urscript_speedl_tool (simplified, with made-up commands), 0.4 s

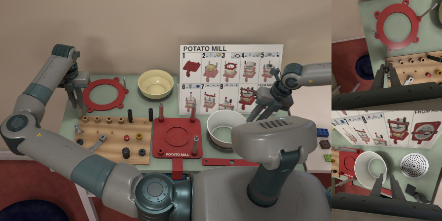R 354 1022 816, -31 95 1, 95 31 -2, 26. L -342 1032 907, 0 100 0, 100 0 -2, 16. Base. Camera 1131, 1 76 65, 100 -1 0

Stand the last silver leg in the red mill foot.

right: speedl(in_tool([0.000, 0.000, 0.000, 0.00, 0.00, 0.00]), a=5)
right: rq_move(204)
left: speedl(in_tool([-0.068, 0.137, -0.132, 0.00, 0.00, 0.00]), a=5)
left: rq_move(238)
set_base([0.000, 0.000, 0.000])
